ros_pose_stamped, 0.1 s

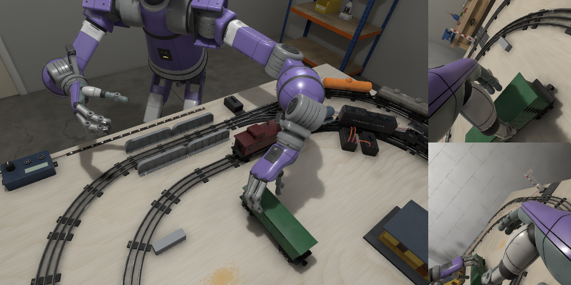R 566 59 213, -1 99 -12, 100 1 -3, 79, tips 15 1 125, 21 94 126, 4 96 125, -12 96 122. L 631 464 87, 25 23 -94, -67 74 0, 65, tips 15 -9 125, 21 -87 126, 4 -90 125, -12 -90 122. Camera 1046 377 642, -71 -10 -70, -20 98 7
right_pose: {position: {x: 0.5657, y: 0.0587, z: 0.2132}, orientation: {x: -0.534, y: -0.525, z: -0.460, w: 0.478}}
right_gripper: {position: 0.0789}
right_thumb: {thumb_x: 0.0151, thumb_y: 0.0010, thumb_z: 0.1246}
right_index: {index_x: 0.0210, index_y: 0.0940, index_z: 0.1255}
right_middle: {middle_x: 0.0040, middle_y: 0.0957, middle_z: 0.1253}
right_ring: {ring_x: -0.0124, ring_y: 0.0962, ring_z: 0.1216}
left_pose: {position: {x: 0.6314, y: 0.4641, z: 0.0871}, orientation: {x: -0.354, y: 0.919, z: 0.063, w: 0.162}}
left_gripper: {position: 0.0646}
left_thumb: {thumb_x: 0.0152, thumb_y: -0.0093, thumb_z: 0.1250}
left_index: {index_x: 0.0209, index_y: -0.0875, index_z: 0.1259}
left_middle: {middle_x: 0.0041, middle_y: -0.0903, middle_z: 0.1253}
left_ring: {ring_x: -0.0124, ring_y: -0.0902, ring_z: 0.1216}

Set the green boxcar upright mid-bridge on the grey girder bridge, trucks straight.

right_pose: {position: {x: 0.5779, y: 0.0892, z: 0.2037}, orientation: {x: -0.550, y: -0.539, z: -0.451, w: 0.451}}
right_gripper: {position: 0.0820}
right_thumb: {thumb_x: 0.0151, thumb_y: -0.0019, thumb_z: 0.1243}
right_index: {index_x: 0.0210, index_y: 0.0948, index_z: 0.1257}
right_middle: {middle_x: 0.0040, middle_y: 0.0960, middle_z: 0.1253}
right_ring: {ring_x: -0.0125, ring_y: 0.0959, ring_z: 0.1217}
left_pose: {position: {x: 0.6333, y: 0.4649, z: 0.0719}, orientation: {x: -0.353, y: 0.919, z: 0.063, w: 0.163}}
left_gripper: {position: 0.0685}
left_thumb: {thumb_x: 0.0153, thumb_y: -0.0044, thumb_z: 0.1239}
left_index: {index_x: 0.0209, index_y: -0.0896, index_z: 0.1250}
left_middle: {middle_x: 0.0041, middle_y: -0.0884, middle_z: 0.1253}
left_ring: {ring_x: -0.0124, ring_y: -0.0899, ring_z: 0.1216}
